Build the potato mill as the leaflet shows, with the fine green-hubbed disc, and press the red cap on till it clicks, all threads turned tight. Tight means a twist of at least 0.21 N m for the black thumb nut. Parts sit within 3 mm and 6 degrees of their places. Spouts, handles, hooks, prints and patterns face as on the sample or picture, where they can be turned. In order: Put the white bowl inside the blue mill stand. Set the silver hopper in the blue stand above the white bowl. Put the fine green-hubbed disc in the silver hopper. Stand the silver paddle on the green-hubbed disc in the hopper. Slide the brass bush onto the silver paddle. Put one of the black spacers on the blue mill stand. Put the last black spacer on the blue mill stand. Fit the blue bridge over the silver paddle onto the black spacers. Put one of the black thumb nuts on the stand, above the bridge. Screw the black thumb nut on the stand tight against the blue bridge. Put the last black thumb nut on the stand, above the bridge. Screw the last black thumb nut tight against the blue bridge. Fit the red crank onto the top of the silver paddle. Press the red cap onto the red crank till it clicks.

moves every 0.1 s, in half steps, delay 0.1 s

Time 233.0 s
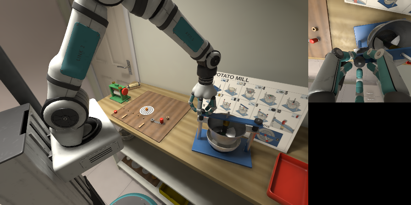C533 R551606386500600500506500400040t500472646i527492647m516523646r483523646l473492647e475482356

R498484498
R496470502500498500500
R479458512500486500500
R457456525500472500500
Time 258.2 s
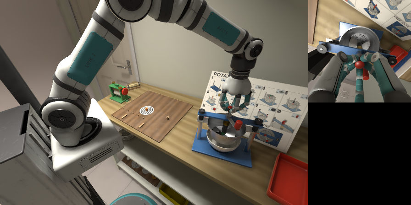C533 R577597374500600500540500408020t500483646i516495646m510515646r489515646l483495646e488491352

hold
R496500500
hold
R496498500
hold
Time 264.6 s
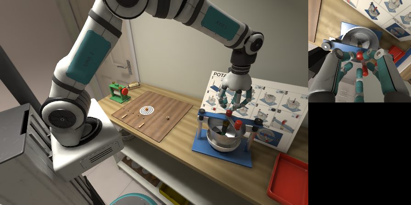C533 R577590375500600500543500410039t500473647i526492647m516522647r484522647l474491647e486489352

R473440440t500489500i511497500m506509500r494509500l489497500
R468460426t500489500i511496500m507510500r493509500l489497500
R470476428t500489500i512496500m507510500r493510500l489496500
R476482443t500490500i510497500m506509500r494508500l490497500
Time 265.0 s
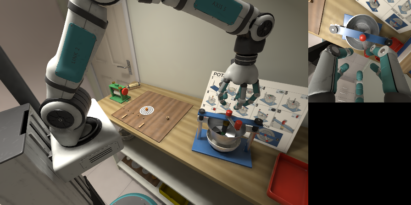C533 R571578361500600500543500410063t500460647i537488647m523532647r477532647l462488647e477482346

R482488464
R488492479
R493496489
hold
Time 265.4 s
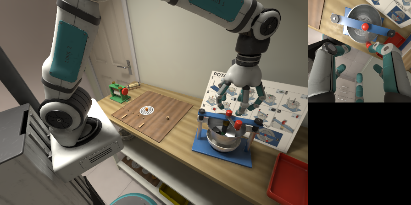C533 R568576354500600500543500410079t500452647i545486647m528539647r472538647l454485647e473479343

hold
hold
hold
hold
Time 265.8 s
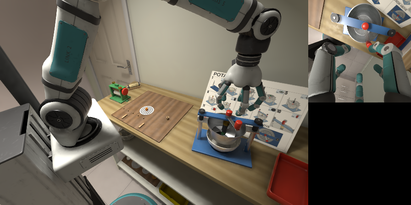C533 R568576354500600500543500410080t500452647i546485647m528539647r472538647l454485647e473479343

hold
hold
hold
hold
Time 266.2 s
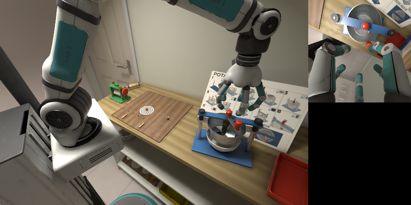C533 R568576354500600500543500410080t500452647i546485647m528539647r472538647l454485647e473479343

done
